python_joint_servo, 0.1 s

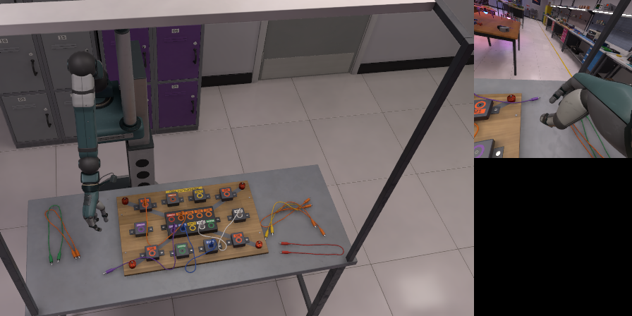R joints -83 33 117 -14 37, 100 570 155, -33 24 -91, 58 81 0, 17, tips 15 25 125, 16 69 125, 6 44 74. Torso joints 744. Base. Camera 23 1654 1846, -23 -60 -77, -96 25 10
arm.servo_j([-1.445, 0.582, 2.050, -0.248, 0.640])
arm.gripper.move(0.017)
arm.move_thumb(0.015, 0.025, 0.125)
arm.move_index(0.016, 0.069, 0.125)
arm.move_middle(0.006, 0.044, 0.074)
torso.move(0.744)
base.move(0.000, 0.000, 0.000)

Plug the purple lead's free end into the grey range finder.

arm.servo_j([-1.454, 0.631, 1.972, -0.215, 0.486])
arm.move_thumb(0.015, 0.024, 0.125)
arm.move_index(0.015, 0.069, 0.125)
